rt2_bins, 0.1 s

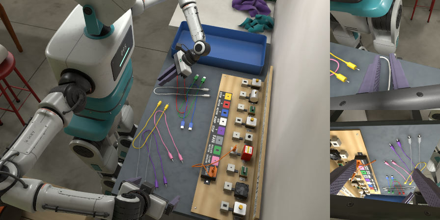R 373 -377 211, 12 56 -82, -98 21 0, 128. L 223 214 57, -65 -28 -70, -39 92 0, 21. Base. Camera 485 -726 1124, -15 58 -80, 97 26 1

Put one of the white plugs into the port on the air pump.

0 128 128 128 128 128 128 0 128 129 127 128 128 128 214 128 128 128
